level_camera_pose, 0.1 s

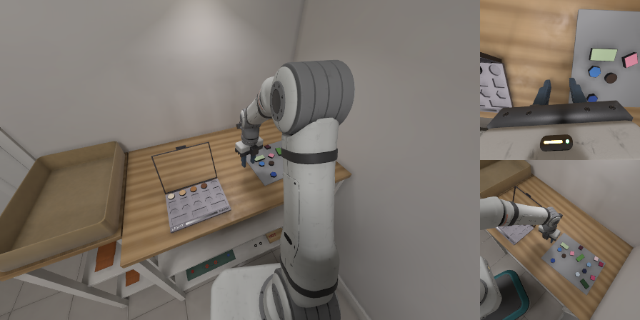R 37 538 554, -2 100 0, 84 1 55, 37. Base. Camera 1408, 0 69 73, 100 0 0
R509635388498600500584501555037 B500500500

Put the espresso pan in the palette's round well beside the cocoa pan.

R523635395499600500581500559037
